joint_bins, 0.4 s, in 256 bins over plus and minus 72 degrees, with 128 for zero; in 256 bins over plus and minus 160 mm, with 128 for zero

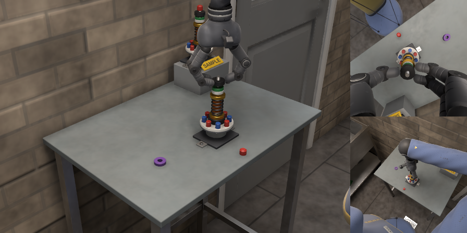R joints 118 19 -99 120 -77 23 141, 570 49 172, 0 -1 -100, 64 77 -1, 31, tips 0 -30 159, 15 23 160, -15 22 161. Torso joints 592. Camera -57 929 686, 57 -65 -50, -75 -66 -1

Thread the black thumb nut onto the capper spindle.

132 127 124 128 133 129 56 64 128 128 128 128 131 128 128 131 128 128
